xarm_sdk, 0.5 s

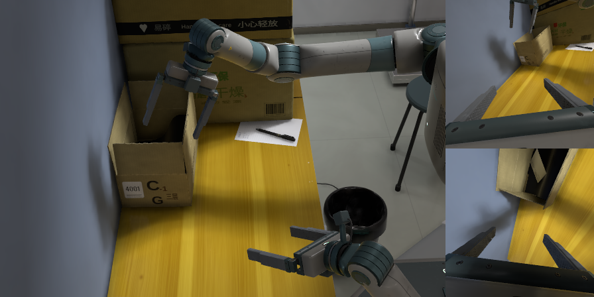R 807 -38 350, 42 26 -87, -89 -8 -45, 128. L 561 319 287, 68 -61 -41, -73 -65 -23, 128. Camera 622 1292 1389, 3 -76 -64, -100 0 -5
right.set_servo_cartesian([806.5, -38.4, 350.2, -152.7, 11.3, -79.2])
right.set_gripper_position(847)
left.set_servo_cartesian([561.3, 319.1, 287.4, -151.2, -61.9, -74.0])
left.set_gripper_position(850)

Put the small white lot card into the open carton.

finish()
